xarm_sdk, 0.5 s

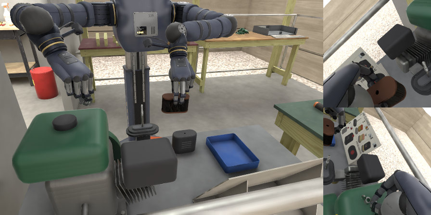R 644 -342 368, 0 0 -100, 79 61 0, 0, tips 15 39 123, 17 53 125, 7 45 64, -10 43 57, -21 42 52. L 611 -46 315, 1 1 -100, -98 20 -1, 37, tips 15 -20 124, 23 -72 125, 6 -72 125, -10 -43 56, -22 -42 51. Base. Camera 1202 -332 633, -82 32 -48, 36 93 2
right.set_servo_cartesian([644.3, -342.4, 367.8, -180.0, -0.2, 127.9])
right.set_gripper_position(0)
right.move_thumb(15.3, 38.7, 123.3)
right.move_index(16.8, 52.9, 124.6)
right.move_middle(6.6, 44.9, 64.2)
right.move_ring(-10.3, 42.8, 57.5)
right.move_little(-21.4, 41.8, 52.1)
left.set_servo_cartesian([611.1, -46.0, 314.7, -179.7, 0.5, -101.3])
left.set_gripper_position(326)
left.move_thumb(15.0, -20.5, 124.3)
left.move_index(23.3, -72.2, 125.4)
left.move_middle(6.4, -72.4, 125.3)
left.move_ring(-10.5, -42.7, 55.9)
left.move_little(-22.0, -41.8, 50.8)
base.move(0.0, 0.0, 0.0)

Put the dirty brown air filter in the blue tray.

right.set_servo_cartesian([643.8, -343.2, 367.5, -180.0, -0.2, 127.9])
right.move_thumb(16.2, 43.2, 122.3)
right.move_index(17.5, 48.5, 123.6)
right.move_middle(6.5, 44.9, 64.2)
right.move_ring(-10.4, 42.8, 57.3)
right.move_little(-20.9, 41.8, 52.3)
left.set_servo_cartesian([624.7, 72.3, 264.5, -180.3, 0.6, -105.5])
left.set_gripper_position(195)
left.move_thumb(17.0, -42.9, 118.8)
left.move_index(22.9, -59.8, 122.2)
left.move_middle(5.9, -61.3, 121.3)
left.move_ring(-10.2, -42.3, 56.2)
left.move_little(-21.6, -41.7, 51.0)
